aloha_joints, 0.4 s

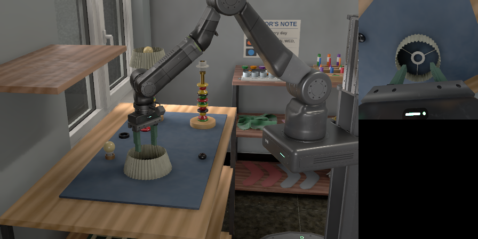R joints -1 52 75 0 53 59, 628 -51 99, 0 0 -100, 84 54 0, 62. Torso joints 454. Base. Camera 838 1338 699, -22 -91 -34, -97 24 -2
[-0.023, 0.905, 1.309, 0.004, 0.928, 1.023, 0.57, 0.454, 0.000, 0.000, 0.000]

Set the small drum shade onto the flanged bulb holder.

[-0.023, 0.919, 1.312, 0.004, 0.913, 1.066, 0.57, 0.454, 0.000, 0.000, 0.000]
